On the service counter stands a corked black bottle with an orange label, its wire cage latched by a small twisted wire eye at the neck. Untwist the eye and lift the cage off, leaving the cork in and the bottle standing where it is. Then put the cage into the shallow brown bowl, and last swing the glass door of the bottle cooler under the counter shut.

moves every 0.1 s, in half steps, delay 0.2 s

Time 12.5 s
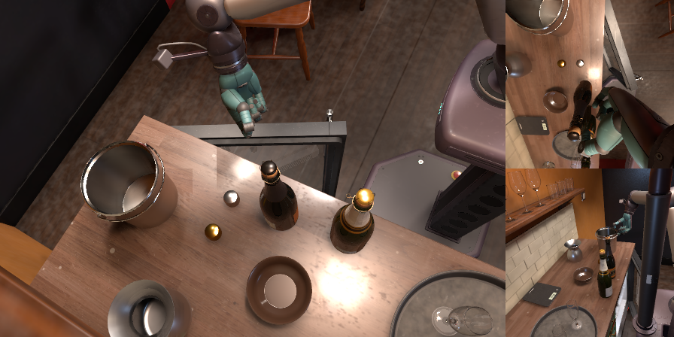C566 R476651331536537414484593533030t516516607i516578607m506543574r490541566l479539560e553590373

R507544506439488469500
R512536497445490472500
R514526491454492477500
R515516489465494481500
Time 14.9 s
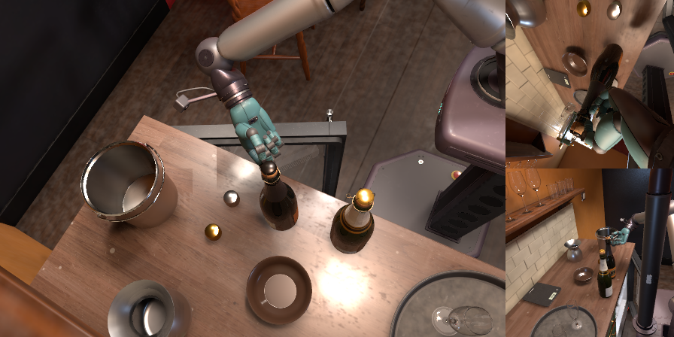C566 R484659320547483413508598485006t518532606i518562608m506544574r490540566l478539560e541604382

hold
hold
Rt500505500i500495500
R503498501499500503500
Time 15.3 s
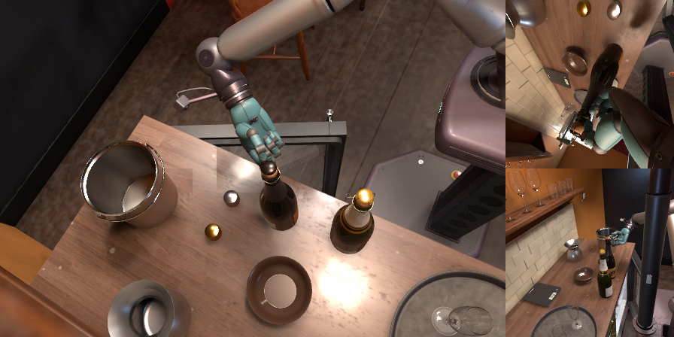C566 R484659320547483413508598485006t518532606i518562608m506544574r490540566l478539560e541604382

R503500501492500515500
R503500501482500533500i501495500
R503500501467500557500t500499500i501495500e515486524
R502500499456500580500t500496500i501495500
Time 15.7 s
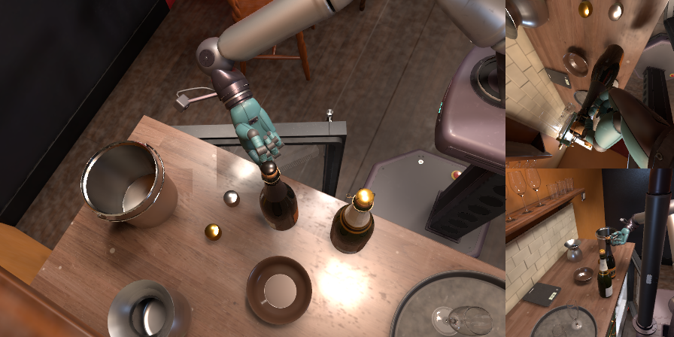C566 R484659320548483414503598482000t517536606i518557608m506544574r490540566l478539560e541603383

R500500500449500594500t500498500i500500499
R499500498445502600500t501506497i501495497m500500499r500501499l501500499
R498500501444502603500t502514493i502490493m500500497r500500497l501500497
R499500498442502604500t500504500i499501501m500499500r500500501l501500500
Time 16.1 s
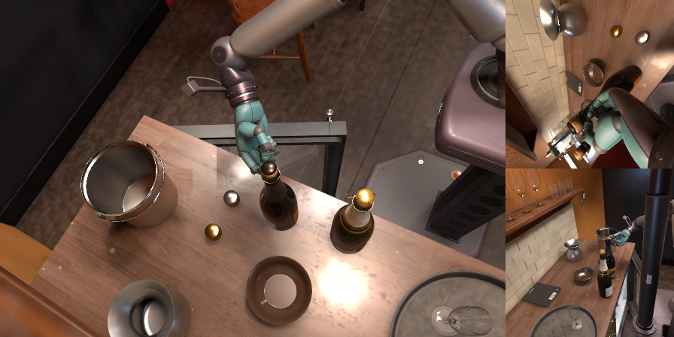C566 R484659319556485418462583459000t518535606i519553607m506544574r490540566l478539560e544602389

R499498498442502604500t500503499i500496498m500499500r500500501l501500500
R499498498442502604500t501510495i502489493m500500498r500501499l500500499
R499496498442502604500t502515491i504484489m500500497r500500497l500500497
R499494498443502606500t502513492i503486490m500500497r500500497
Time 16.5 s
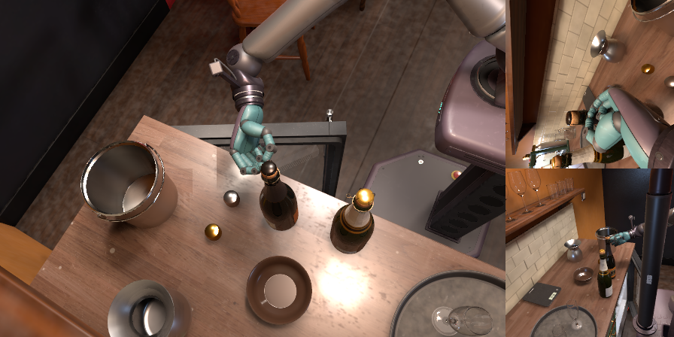C566 R484660319561493421428536441000t517538605i519553607m506543573r490540565l479539559e543608400

R500490500441502607500t502510494i502489492m500500497r500500497l501501497e470590540
R500488500441502607500t503511493i502490493m500500497r500500497e467598529
R501490502441500605500t503513492i502489492m500500497l501501498e465602514
R502494499442500604500t504517490i503485490m500500497r500500497l500500498
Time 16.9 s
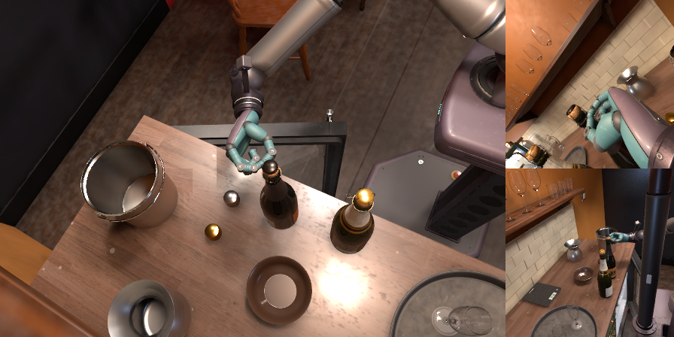C566 R483660319562504422425475439000t516540604i520550606m506544569r490540561l479540555e539621407

R503494501442500604500t504518489i503484489m500500497l500500498
R503496501442502604500i503483488m500500497r500501497l500500498
R504496500442502604500t505519487m500501497l500501498
R504496500443502599500t505520487i504482486
